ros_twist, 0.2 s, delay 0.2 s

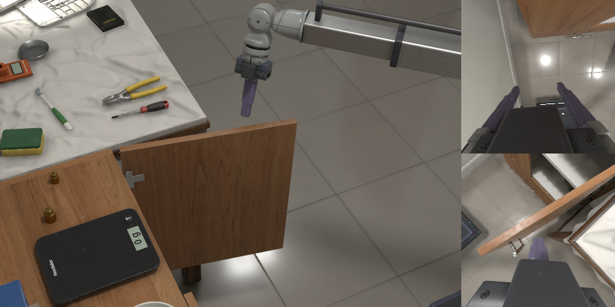R 675 -648 808, 26 23 -94, 67 -74 0, 0. L 793 170 794, 0 0 -100, 0 -100 0, 80. Camera 1262 479 1956, -31 -63 -72, -91 42 1

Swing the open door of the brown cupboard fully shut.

right_twist: {linear: {x: 0.001, y: 0.000, z: -0.094}, angular: {x: 0.00, y: 0.00, z: 0.00}}
right_gripper: {position: 0.000}
left_twist: {linear: {x: 0.000, y: -0.001, z: -0.093}, angular: {x: 0.00, y: 0.00, z: 0.00}}
left_gripper: {position: 0.080}
